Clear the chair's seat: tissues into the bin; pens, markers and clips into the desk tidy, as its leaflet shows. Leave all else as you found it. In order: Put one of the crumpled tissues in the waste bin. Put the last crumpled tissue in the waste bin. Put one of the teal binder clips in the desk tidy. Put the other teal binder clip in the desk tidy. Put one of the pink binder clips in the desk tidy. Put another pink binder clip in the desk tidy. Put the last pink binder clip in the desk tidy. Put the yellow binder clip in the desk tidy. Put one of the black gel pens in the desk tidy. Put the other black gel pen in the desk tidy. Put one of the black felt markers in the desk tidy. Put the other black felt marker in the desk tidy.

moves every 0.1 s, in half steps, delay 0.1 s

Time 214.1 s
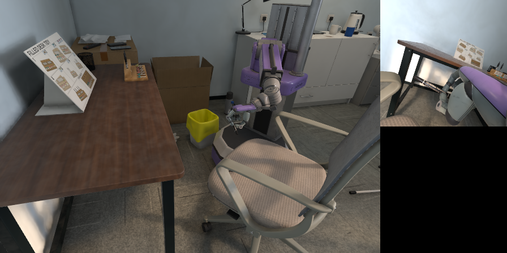C532 R546631463459585467409458504000t518538604i519556603m507532570r492529565l483531557e598597506

R404432535493518533500
R407428540492518535500
R410426543494516536500
R415424544494516536500
R419422548495516537500
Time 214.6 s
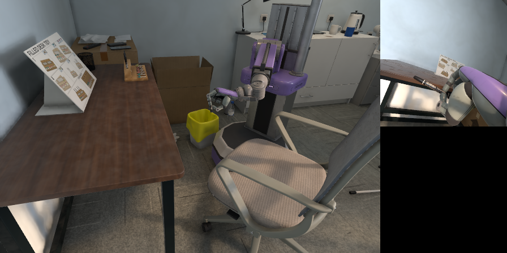C532 R521611474431567471428434519000t518538604i519556603m507532570r492529565l483531557e585594509

R423420550495514537500
R426418553497514539500
R430414557498514540500
R436412559498514540500
R442412561500512541500
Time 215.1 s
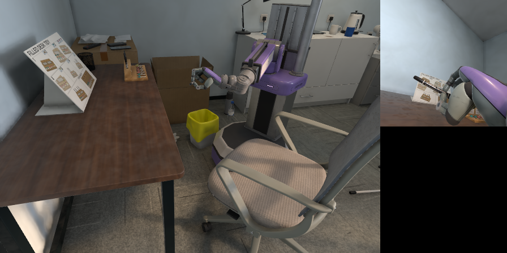C532 R500588488410539480457414528000t518538604i519556603m507532570r492529565l483531557e571591514

R448410561501512542500
R454406563504512545500
R457406565506510546500
R464406566509508549500
R470404566512508551500
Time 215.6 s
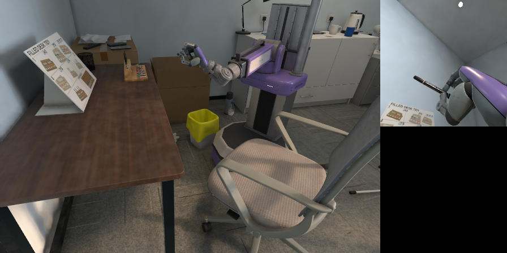C532 R487562505400502490496404527000t518538604i519556603m507532570r492529565l483531557e555587524

R477404566518508554500
R482408566522506555500
R487418560527504553500
R492432553532504549500
R495444547537502546500t501508495
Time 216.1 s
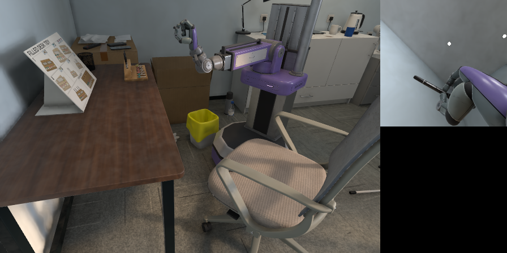C532 R483536522410458491542409506000t518538604i519556603m507532570r492529565l483531557e538582541

R496458543543502543500
R493474541548502536500
R490490538550502531500
R485506537552502525500
R480520540554502519500
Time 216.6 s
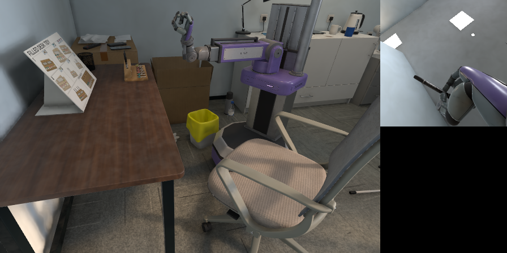C532 R482528532427438470569434471000t518538603i519556603m507532570r492529565l483531557e523577564

R475532547558504511500
R471544551559508507500
R467552559557510500500
R463560568556510494500
R464566579556512489500
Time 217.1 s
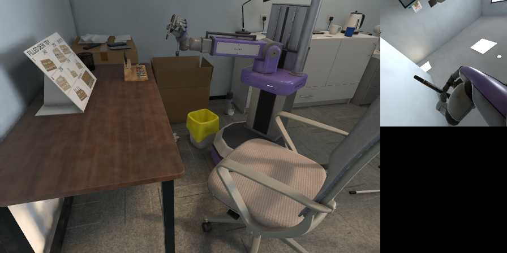C532 R474540545429456445570463438000t518538603i519556603m507532570r492529565l483531557e516571591

R465568587555516486500
R466566591550518484500
R462564593544518481500
R455558593539518480500
R441546588532516483500
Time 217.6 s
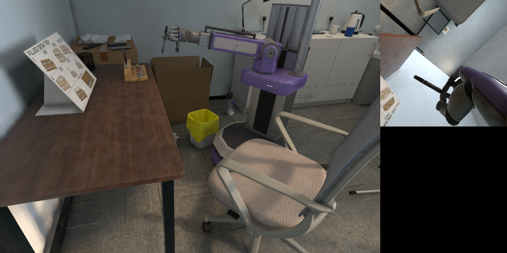C532 R464560569417493445556488418000t518538603i519556603m507532570r492529565l483531557e515566615

R420534579524512486500
R401524567517510488500
R392514556512508489500
R388510551508506491500
R385508548505506494500
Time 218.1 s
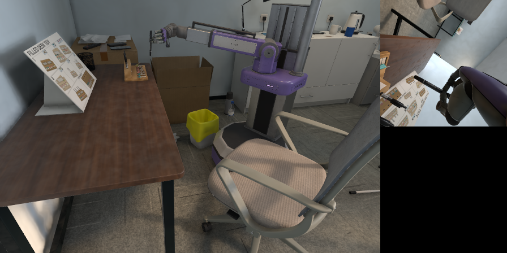C532 R439568589413512453547498412000t518538603i519556603m507532570r492529565l483531557e496562630

R385506545504506495500t501508494i501494497
R385506545504504495500
R389512546504504495500
R399522544505504497500
R420534535505504497500
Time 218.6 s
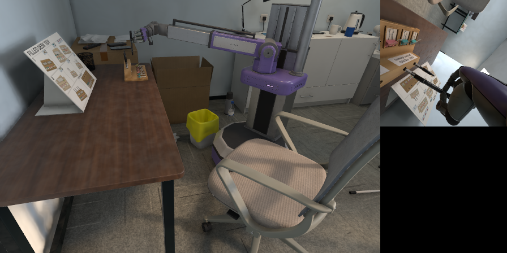C532 R408572603412519456544499410000t518538603i519556604m507532570r492529565l483531557e466561642

R458548517
R486548501
R500526497t500507495i501494497r500500498l500501500
Rt500506496i501495498
Rt500503497i501497498
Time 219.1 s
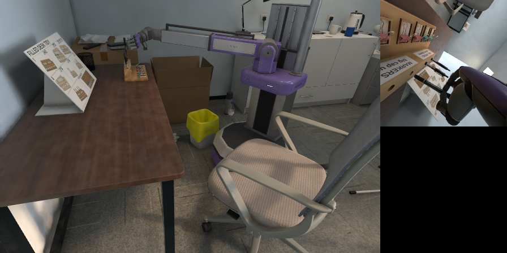C532 R399582606412521458543500410000t518538603i519556604m507532570r492529564l483531557e455569646

Rm500500502r500501499l501500502
Rt500503498m500500503r499501500
Rl501499503
R503498497
hold
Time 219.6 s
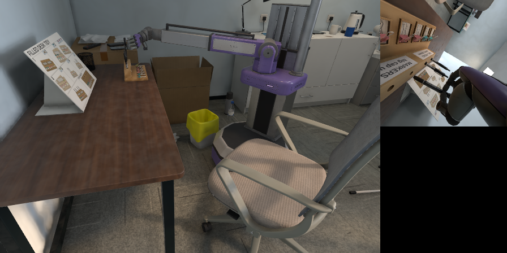C532 R399582606412521458543500410000t518538603i520557604m507532572r492529565l483531558e455569646

hold
Rm500500501r500500499l501500502
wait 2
R503502500494500498500
R502510501491500495500
R502510501493500496500
R500502500
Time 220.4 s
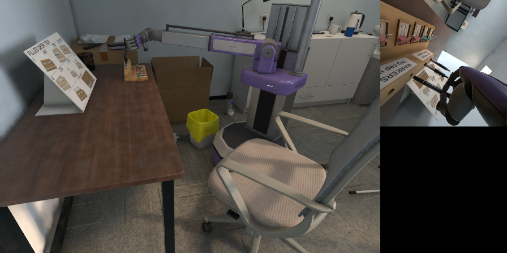C532 R400584606412521457543496410000t518538603i520557604m507532573r492529566l483531559e455571646

hold
hold
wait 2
R503500500
R503502500
hold
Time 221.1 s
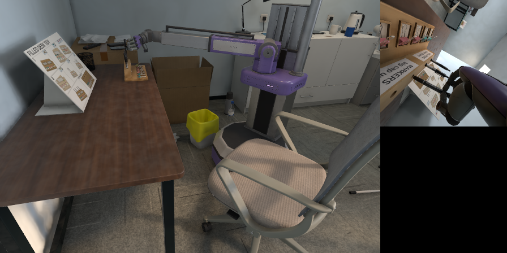C532 R400584606412521457543495410000t518538603i520557604m507532573r492529566l483531559e455572646

R501502498
hold
R501502498
R502502501
R502504501501500498500
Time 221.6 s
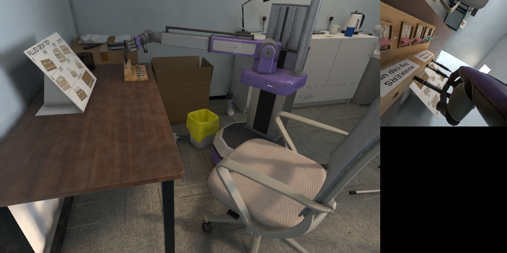C532 R400585606412521457543495410000t518538603i520557604m507532573r492529566l483531559e455573646

R501506498
R501508498
R501508498
R503508500
R503508500
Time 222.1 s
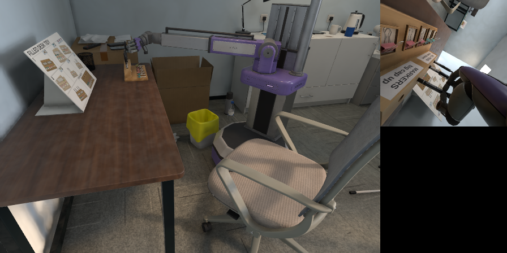C532 R399588606412522457543495410000t518538603i520557604m507532573r492529566l483531559e455575646

R501508498
R501508498
R501508498
R502508501
R502510501
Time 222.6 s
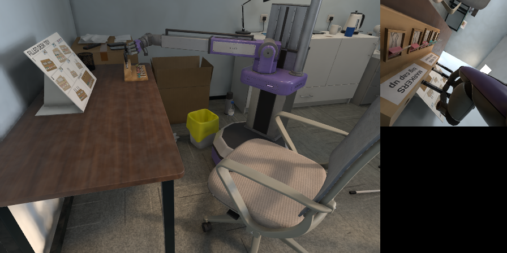C532 R399591606412522457543495410000t518538603i520557604m507532573r492529566l483531559e455577646

R503510500
R501508498
R501508498
R501510498
R502510501
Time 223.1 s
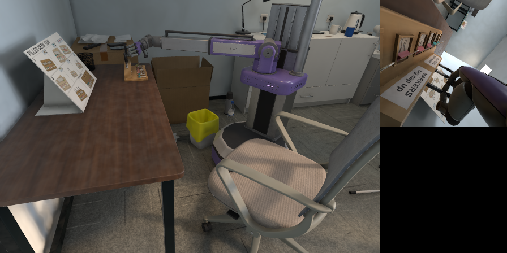C532 R400594606412522457543495410000t518538603i520557604m507532573r492529566l483531559e455580646

R502508501
R501506498
R501504498
hold
hold
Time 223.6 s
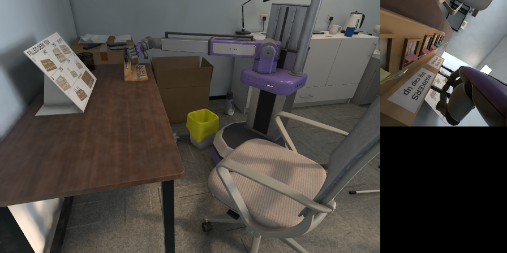C532 R399596606412522457543495410000t518538603i520557604m507532573r492529566l483531559e455582646

hold
Rt501502499i500498499r500500499l500500501
Rt500501500i500499500r500500499l500500501
Rt500499500i500501500r499500500l501500500
Rr499500500l501500500
Rt500499500i500501500r500500499
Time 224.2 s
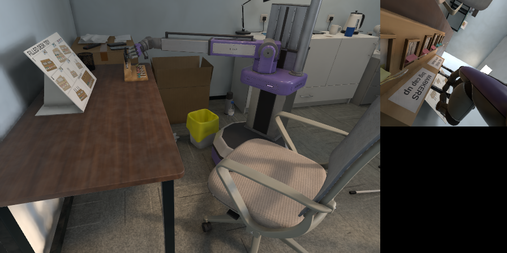C532 R399596606412522457543495410000t518537604i519558605m507532573r492529567l483530559e455582646

Rt500498500i500501500r500500499
Rt500495501i500504501
Rt500493500i499508501m500501506r500500503l500501504
Rt499493500i498508501m500502509r500500505l500500505
Rm499503509r500500506l500500506
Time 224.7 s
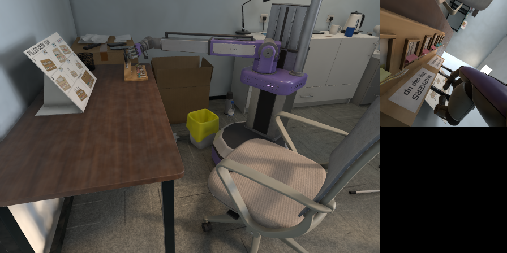C532 R399596606412522457543495410003t518531604i519565606m507533577r492529568l482531561e455582646

Rm499503507r500500505l500501507
Ri500500499m500501503r499501503
Rm500501503r499501503l500502505
Rl500501502
Rr500501502l500501502
hold
Rr500501501
R510494503t500502500i500498500
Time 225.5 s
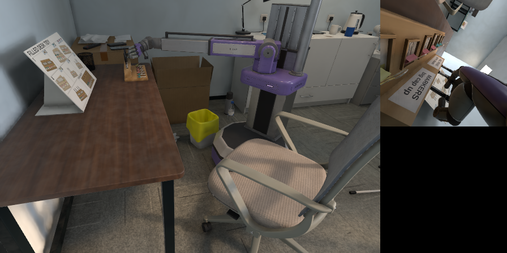C532 R399596606412522457543495410009t517528604i518568605m506536586r491531578l482532570e455582646

R534484515r500500499
R555472509496498502500t501500500i500499500r500500499
R560458474486492504500t501500500i500499500
R554450438478488505500t501504499i501496499m500500498r500499498l501500499
R545448413471486507500t500501500i500499500m500500501r499500500l501500501
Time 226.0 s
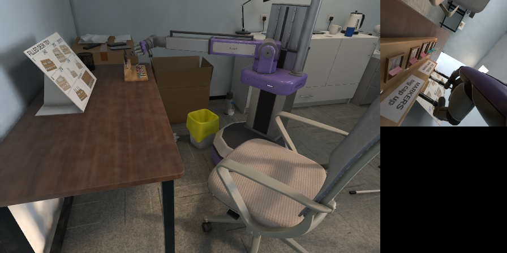C532 R409591606413518454545491411008t518529604i518566605m506536586r491531578l482532570e464580646

R540448401467484509500r500500501
R540448398464482509500r500500501
R543446401461482510500
R547442404460482508500
R554442409458480507500r500500499
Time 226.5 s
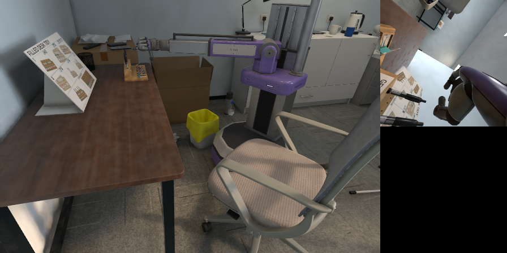C532 R421576580420496440558470425006t518530604i518565605m506536587r491531579l482532571e469582627

R558440413454480506500
R562440419452482505500
R568438424449482505500
R571438432447480505500
R573442443443480503500
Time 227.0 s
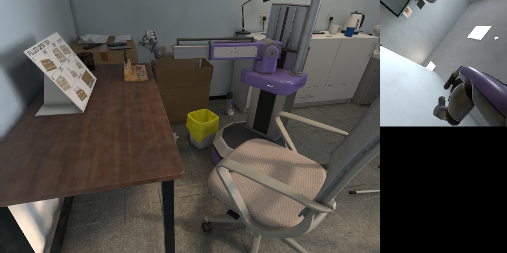C532 R437559557432466435570446454006t518530604i518565605m506536587r491531579l482532571e477586604

R572448453443482500500
R569454466444484498500
R562462475444484496500
R554472482443486494500
R545482486442488492500
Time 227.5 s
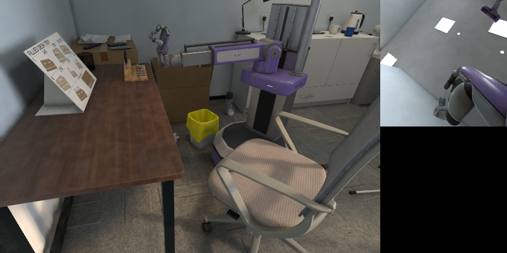C532 R456544546440437450573432498006t518530604i518565605m506536587r491531579l482532571e489590579

R533494488445488488500
R520504491445488486500
R512516492444490483500
R509530489446492481500
R507542485448494478500
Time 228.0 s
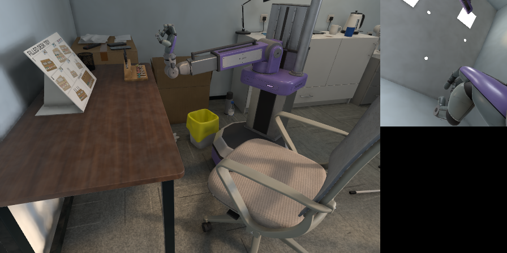C532 R464543544436426480563434541006t518530604i518565605m506536587r491531579l482532571e500595556

R506552484448494475500
R508562481449494471500
R509574476450496469500
R513584472453496466500
R518592466455496463500
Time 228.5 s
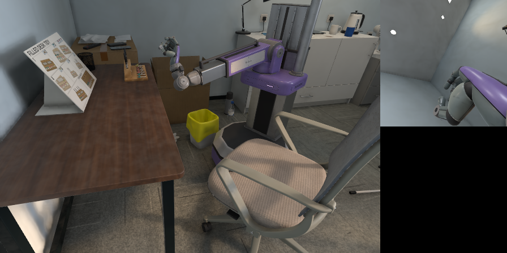C532 R466559541420440508546449573006t518530604i518565605m506536587r491531579l482532571e512601533

R525596461456498462500
R526600456461498460500
R528600453465498461500
R530598447469500462500
R533594441471500463500
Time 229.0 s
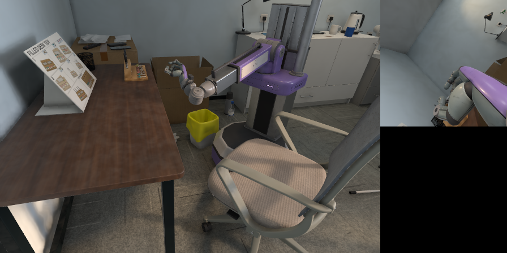C532 R472588530405477522529468590006t518530604i518565605m506536587r491531579l482532571e528606513

R535590438474498463500
R538586435475498464500
R540584432478498467500
R544580430481498466500
R550578433482500465500
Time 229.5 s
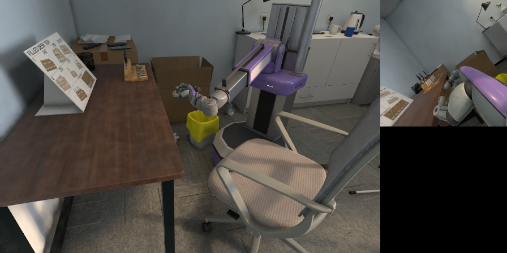C532 R482614512403513522519482596006t518530604i518565605m506536587r491531579l482532571e540610495

R555576433482500465500
R559572434484498466500
R563568435487498466500
R566566438487498466500
R571564439488498467500
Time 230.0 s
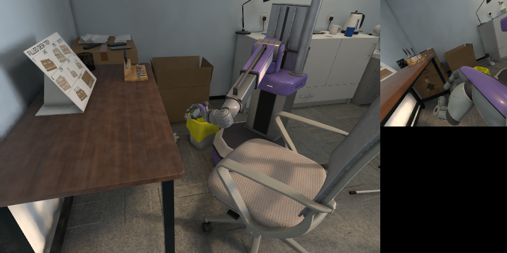C532 R498637493412545517514491599006t518530604i518565605m506536587r491531579l482532571e551613479

R575562440488498467500
R579558441491498467500
R583554444491498467500
R586552446491496467500
R589550449493496468500
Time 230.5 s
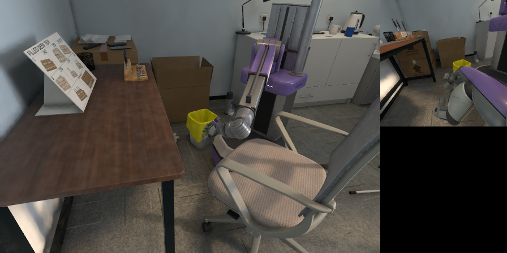C532 R518653477427568511511496599006t518530604i518565605m506536587r491531579l482532571e564616466

R592546451493498468500
R593544452494498467500
R598540453495498468500
R598538456495496468500
R594538461496496471500
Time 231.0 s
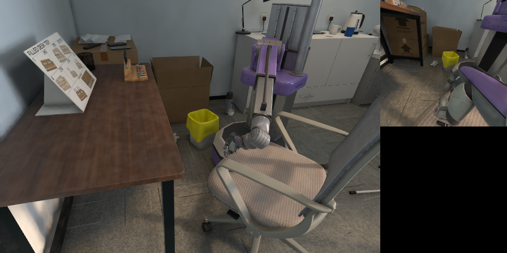C532 R547669461453588505508499600006t518530604i518565605m506536587r491531579l482532571e578620455

R578542468497498475500
R545548483498500483500
R513544497
R500524503
R499504502
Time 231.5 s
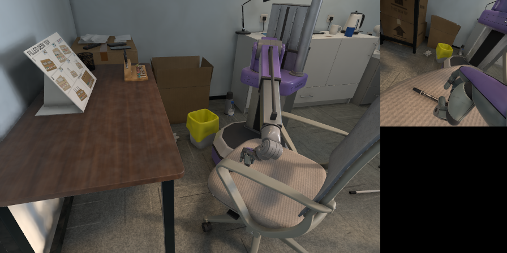C532 R564681454469595502506500600006t518530604i518565605m506536587r491531579l482532571e587627449

hold
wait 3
R497498503
R496498505
hold
hold
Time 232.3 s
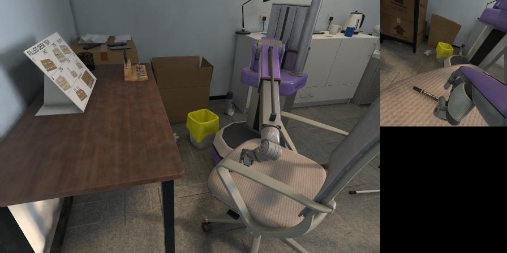C532 R564682455469595502506500600006t518530604i518565605m506536587r491531579l482532571e586628449

R500512500500498500500
R500526500
R502532501500498500500
R502530501
R500528500
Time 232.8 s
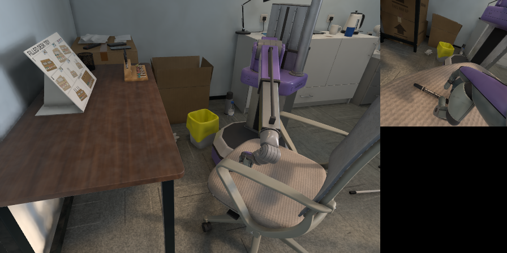C532 R564687455469595502505500600006t518530604i518565605m506536587r491531579l482532571e586632449

R499524502
R500514503
hold
R500498500
hold
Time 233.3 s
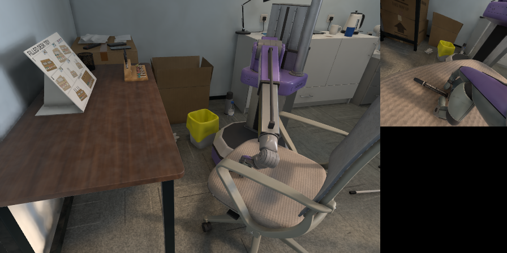C532 R564692455469595502505500600006t518530604i518565605m506536587r491531579l482532571e586637449

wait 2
R500500500i500501501
hold
R499502502
hold
Ri499501501
Rt499501500
hold
Rt500502500i500499500
Rt500505500i501496500
hold
R500500500i501496499
Ri500495499
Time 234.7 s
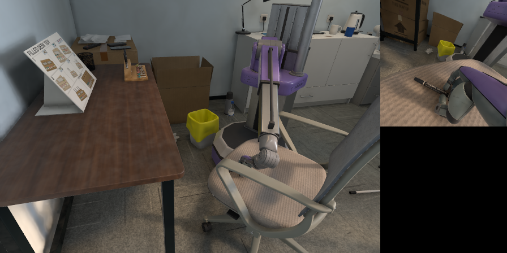C532 R564692455469595502505500600000t518534603i519561604m506536587r491531579l482532571e586637449

R500500503500498500500t499502500
R500500503t499502500i500496499
Ri501496499
Rt500500499i500498499m500500499r500500499
Rt500503498i500497498m500499496r500499496l501500497
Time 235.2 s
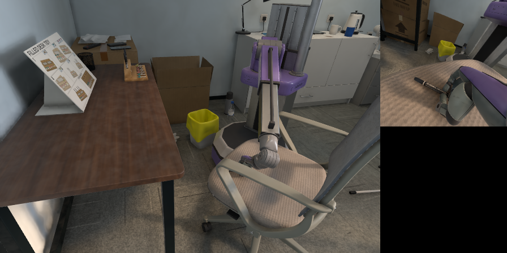C532 R564692455469595502504500600000t518536603i519556603m506536587r491531578l482532571e587637449

Rm500498496l502499496
R500500500t500504499i501496498m500498496r500499496l502499496
Rt500502499m500498496r500499496l501499496
R499502502t500502499m500498496r500499496l501499496
Rt500503499m500499496r500499496l501499496
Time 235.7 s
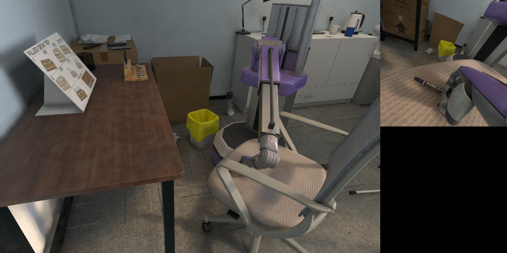C532 R564692455469595502504500600000t518538603i519557603m506533581r492530574l483531565e587637449

Ri501495498m500499496r500499496l501500496
Rm500499496r500499496
Rm500499496r500499496l501500498
Rm500499496r500499496l500500498
R499496502t500504498i501494497r500500496
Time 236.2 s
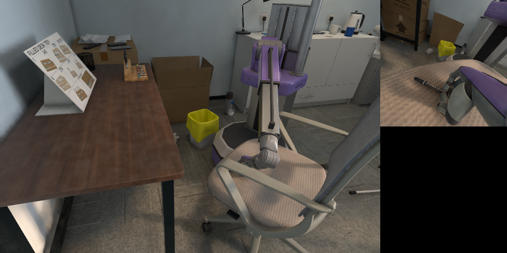C532 R564692455469595502504500600000t518538603i520556603m506532575r492528568l484530559e587637449

R499476502t500506497i501492496m500500497l500501499
R499450504t500505497i500494496r500500497
R499426520499500502500t500505498i500496498r500500497
R497410542497500503500t500504498i500497498m500501500r500501498l501500501
R497414570498502506500l501500502
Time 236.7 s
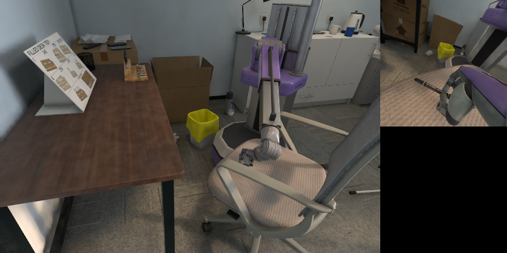C532 R564680457468595501504500600000t518538604i520555603m507532571r492528565l483531557e587628451

R496424593496502507500t501505497i501496498
R496432606497502510500t501506496i501495497m500500499l500500501
R495436610497502510500t501507496i501494497
R497440611497502510500t501508495i501493496r499500498l501500500
R495440610498502512500l501500500
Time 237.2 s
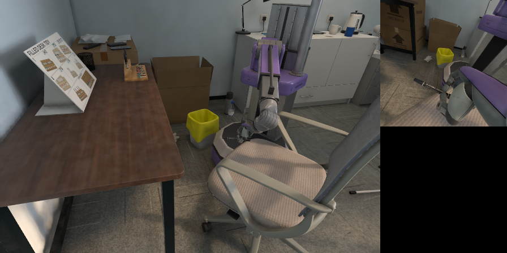C532 R562661483461592497505505600000t518538604i520555603m507532571r492529565l483531558e589610477

R482438607497502516500
R467440600498504522500t501509494i500492495m500500499r500500498
R444440584500506528500
R424438564503506534500
R411438549505506538500
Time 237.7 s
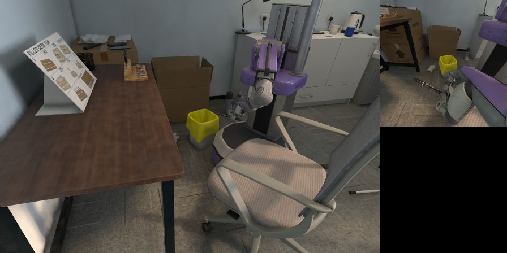C532 R553644509444583496506509599000t518538604i521555603m507532570r492529564l483531557e590598505

R407436540505506541500
R407434535506508543500
R408430533507508542500
R412426534509506543500
R416424537509506543500
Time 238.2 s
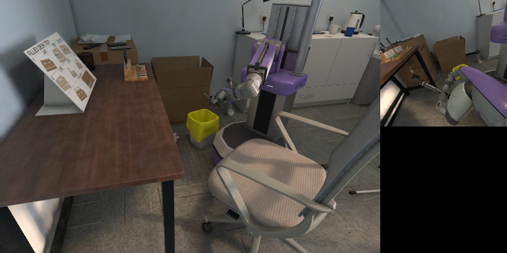C532 R527625520419558504510506599000t518538604i521555603m507532570r492529564l483531557e579594512

R421420539511506543500
R426416540514506543500
R431412539514504543500
R437408542516504544500
R442404546517506545500
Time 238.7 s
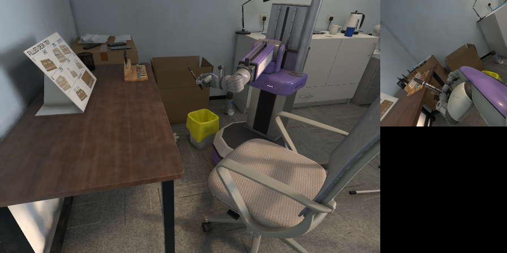C532 R507601531404523513513500599000t518538604i521555603m507532570r492529564l483531557e566590517

R446404544519506544500
R453400542521506543500
R460396542524506546500t502510494i500493496
R467394543527506546500
R473394540530508545500
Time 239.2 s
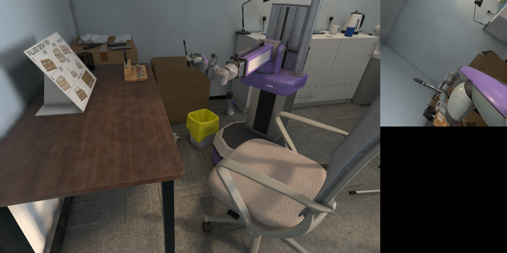C532 R494573543404482519521487597000t518538604i520555603m507532570r492529564l483531557e553587525

R480390538534508546500
R486390533537508546500
R494396526541508544500
R499402520544508544500
R503410513547508541500
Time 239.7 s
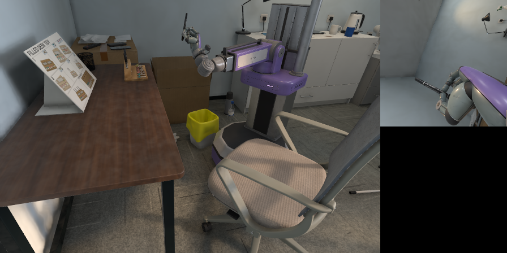C532 R491542551421440512537467587000t519538604i520555604m507532570r492529564l483531557e539583537

R505420507549510538500
R506434502550510533500
R507444498551512532500
R504454493553512530500
R502466488554512526500
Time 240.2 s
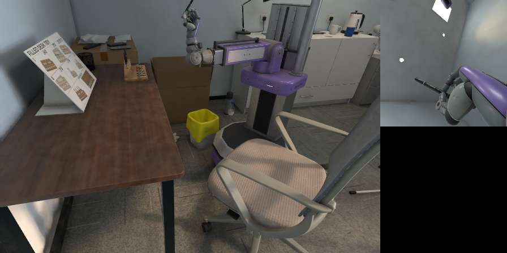C532 R494522551443419485559448562000t519538604i520555604m507532570r492529564l483531557e527578554

R497480487555514522500
R493490486556516520500
R485502487557518516500
R479512491557518513500
R474524497558518511500
